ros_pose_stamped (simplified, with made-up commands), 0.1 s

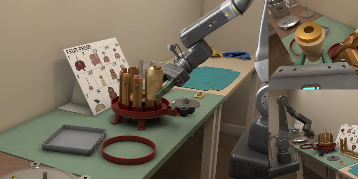R 448 113 163, 49 62 -62, 78 -62 0, 50. Base. Camera -51 1274 542, 43 -86 -28, -89 -45 2
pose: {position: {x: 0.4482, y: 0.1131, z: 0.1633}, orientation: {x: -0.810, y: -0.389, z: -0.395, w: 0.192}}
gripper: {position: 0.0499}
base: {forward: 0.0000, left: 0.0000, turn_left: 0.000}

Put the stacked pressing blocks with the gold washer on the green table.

pose: {position: {x: 0.4337, y: 0.1297, z: 0.1145}, orientation: {x: -0.824, y: -0.360, z: -0.401, w: 0.177}}
gripper: {position: 0.0400}
